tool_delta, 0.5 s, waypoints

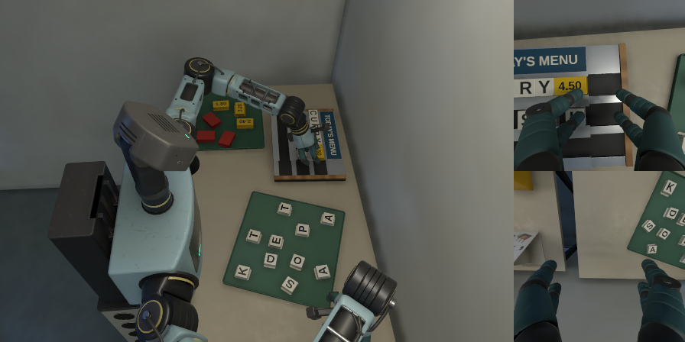R 183 860 245, 0 100 0, -8 0 100, 112, tips 19 -66 131, 19 66 131, -19 66 131, -19 -66 131. L 192 1083 891, 38 93 -2, -4 0 -100, 44, tips 19 30 131, 19 -30 131, -19 -30 131, -19 30 131. Base. Camera 1162, 0 80 60, 100 0 0

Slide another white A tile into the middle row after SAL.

R500499500500500500500t500500500i500500500m500500500r500500500 L553706530491500522501t500499500i500500500m500500500r500500500 B500500500
